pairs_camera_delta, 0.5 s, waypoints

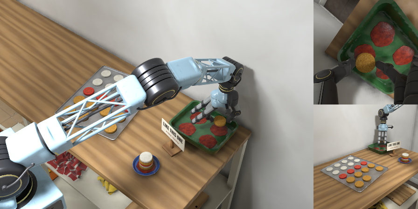R 277 61 1732, -2 71 70, -100 -3 0, 51, tips 0 -39 176, 30 119 162, 0 35 178, -30 119 162. Base. Camera 2195, 1 -71 -70

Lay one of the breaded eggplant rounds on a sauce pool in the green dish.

position x=+0 y=+33 z=+28 rotation rx=+0.0 ry=+0.0 rz=+0.0 grip=-1 index index_x=+0 index_y=-1 index_z=+0 ring ring_x=+0 ring_y=-1 ring_z=+0 | base forward=+0 left=+0 turn_left=+0.0
